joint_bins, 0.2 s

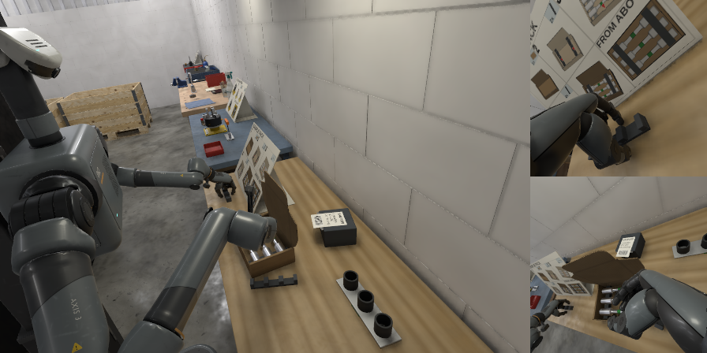R joints -1 60 -17 136 75 -52 82, 442 -98 1045, -23 90 -37, 84 -2 -55, 19, tips 17 29 124, 25 64 125, 6 64 124, -13 41 67. L joints -12 49 -16 104 11 -48 34, 492 439 839, 1 21 -98, -100 -9 -3, 22, tips 16 -20 123, 26 -73 125, 6 -44 75, -13 -40 66. Torso joints 748. Base. Camera 273 -745 1548, 30 83 -48, 91 -40 -13

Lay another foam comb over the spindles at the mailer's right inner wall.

128 128 128 128 128 128 128 50 128 128 128 128 128 128 128 128 128 128 128 128 128 128 128 127 128 128 128 57 128 127 128 128 130 129 128 128 128 128 128 128 128 128 128 128
